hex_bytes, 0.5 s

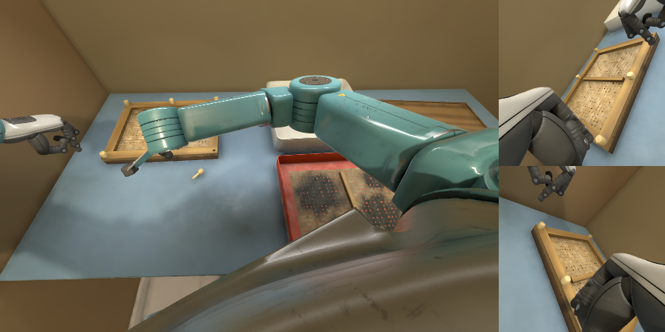R -229 418 310, -6 100 7, -58 -9 81, 0, tips 21 44 80, 17 48 125, 6 44 75. L -467 395 311, 4 100 8, -41 8 -91, 0, tips 21 -44 80, 17 -46 124, 6 -44 75. Base. Head -26 57. Camera 513, 0 84 54, 100 0 0

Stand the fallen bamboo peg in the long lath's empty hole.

7A2783789800800800FFF800800800800800800800800800800800800800800800FFF800800800800800800800800800800800800800800
